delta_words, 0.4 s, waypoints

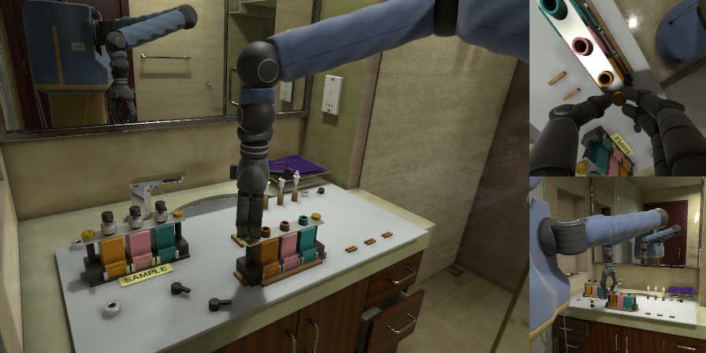R -9 402 690, 0 100 0, -5 0 -100, 15, tips 0 -20 177, 15 18 178, -15 18 178. Base. Camera 1348, 2 37 93, 100 -6 0

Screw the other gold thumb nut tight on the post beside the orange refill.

R left 1 up 10 ccw 37 open 9t500496500i500504500m500504500 B500500500
